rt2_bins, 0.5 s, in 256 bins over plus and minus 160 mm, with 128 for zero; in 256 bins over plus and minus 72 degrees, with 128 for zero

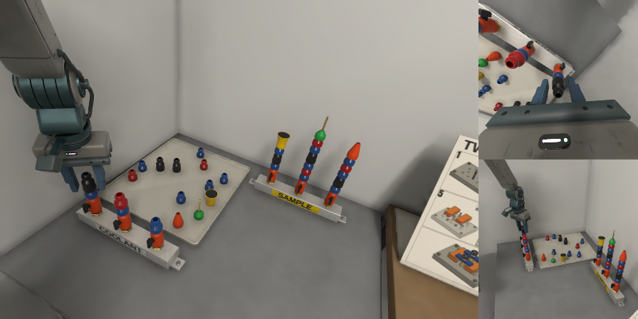R 435 204 940, 9 5 -99, -52 86 -1, 39. Base. Camera 133 -151 1335, 79 14 -60, 27 -95 14

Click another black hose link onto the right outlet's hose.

0 135 127 166 128 128 128 166 128 128 128
